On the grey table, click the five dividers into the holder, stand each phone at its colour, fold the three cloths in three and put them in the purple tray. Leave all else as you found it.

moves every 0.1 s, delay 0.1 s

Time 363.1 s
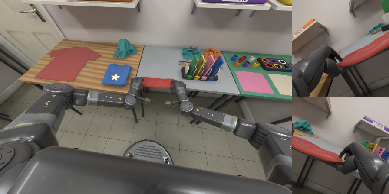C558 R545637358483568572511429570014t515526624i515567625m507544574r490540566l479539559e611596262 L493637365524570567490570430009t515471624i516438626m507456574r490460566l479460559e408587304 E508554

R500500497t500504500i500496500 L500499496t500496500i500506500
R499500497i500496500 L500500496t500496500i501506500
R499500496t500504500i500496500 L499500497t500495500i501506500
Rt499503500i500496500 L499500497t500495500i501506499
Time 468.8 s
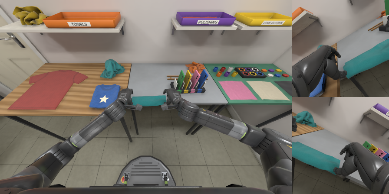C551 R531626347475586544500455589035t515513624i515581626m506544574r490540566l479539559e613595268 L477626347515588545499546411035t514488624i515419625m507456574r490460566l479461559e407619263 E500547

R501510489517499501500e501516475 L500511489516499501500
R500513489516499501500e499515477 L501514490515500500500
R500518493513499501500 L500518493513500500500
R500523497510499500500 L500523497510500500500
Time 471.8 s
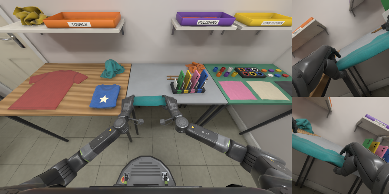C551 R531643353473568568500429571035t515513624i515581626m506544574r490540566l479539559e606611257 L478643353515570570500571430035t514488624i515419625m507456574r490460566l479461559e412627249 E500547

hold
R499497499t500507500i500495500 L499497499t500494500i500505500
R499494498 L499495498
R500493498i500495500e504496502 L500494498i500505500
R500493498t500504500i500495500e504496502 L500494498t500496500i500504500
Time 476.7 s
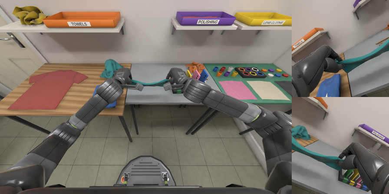C551 R531592354478585548500451587000t516538625i517553626m506545562r490543556l478542551e613583279 L478592354513586549499550413000t516462625i518448626m507455563r490457556l478458551e411609281 E500547

R499461497497502497500e495476517 L500461497497500500500
R499461497497502498500e493477516 L500461497497499501500
R499461496497501498500 L499461497497499501500
R499461497497501497500 L499460497497500500500
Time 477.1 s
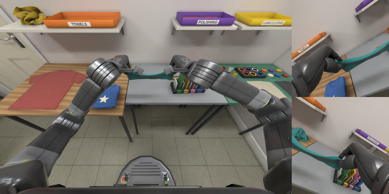C551 R531574352483588544500455589000t516538625i517553626m506545562r490543556l478542551e610571287 L478574353512589545499545411000t516462625i518448626m507455563r490457556l478458551e418597294 E500547

R499461497497501497500 L500461496496500500500
R499460497497501498500 L500461496
R499461497497502498500 L500462497497500501500
R499465496497502498500 L499465497497500501500
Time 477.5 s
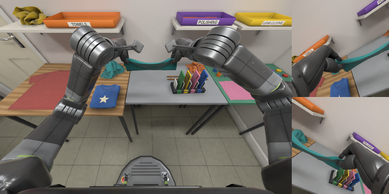C551 R531559352486590541500459591000t516538625i517553626m506545562r490543556l478542551e607563292 L478559352512591541499541409000t516462625i518448626m507455563r490457556l478458551e422588301 E500547

R499470497497501498500e491477508 L499469497498499500500e506471513
R499476498 L499476497498499500500e498473509
R499483498499501499500 L499484498e494478505
R499491498 L500491499e495489502
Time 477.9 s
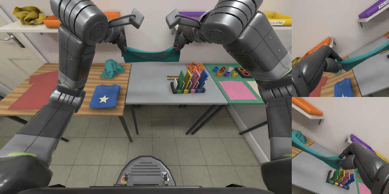C551 R531547351489592537501462593000t516538625i517553626m506545562r490543556l478542551e602553296 L478547351510592537500538407000t516462625i518448626m507455563r490457556l478458551e424573307 E500547

hold
hold
hold
hold
L499499498
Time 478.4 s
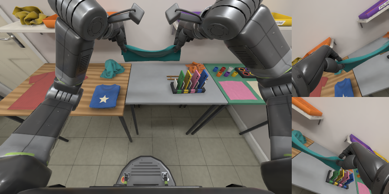C551 R531547350490592537501463593000t516538625i517553626m506545562r490543556l478542551e602552296 L478547351511592537500538407000t516462625i518448626m507455563r490457556l478458551e424572307 E500547

R499499498
L499499498
hold
hold
hold
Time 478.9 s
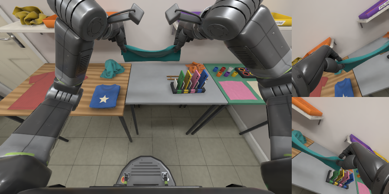C551 R531547350490592537501463593000t516538625i517553626m506545562r490543556l478542551e602552296 L478547351511592537500538407000t516462625i518448626m507455563r490457556l478458551e424572307 E500547

R500497499 L500498498
R500492498e497501501 L500493498e503497499
R500485497e493499501 L500485498e506491497
R499479497e492493500 L499478498e506485495
R499475498501500499500e492487499 L499475498e506481495
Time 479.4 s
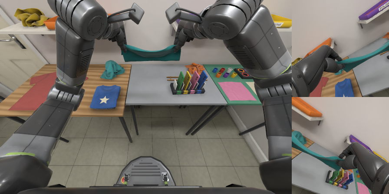C551 R531546351490592537501462593000t516538625i517553626m506545562r490543556l478542551e600555298 L478546351511592537500538407000t516462625i518448626m507455563r490457556l478458551e425573308 E500547

R499471499e491484500 L499471498e507478496
R500472499500500500500e492484500 L499472499e506477497
R500475500e494484499 L500476500e504479497
R500480500e495486499 L500480500e503483496
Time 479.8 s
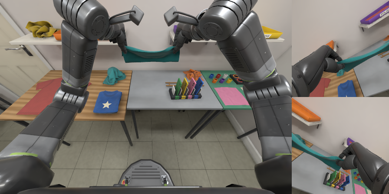C549 R531545355490592538501462592000t516538625i517553626m506545562r490543556l478542551e597559302 L478545355511592537500538407000t516462625i518448626m507455563r490457556l478458551e428574310 E500547

R499480499e495486499 L500480499e503483496
R499479499e495485499 L499479499e503482497
R499479499e495485500 L499479499e503483497
R499479499e494486500 L499478499e504482498
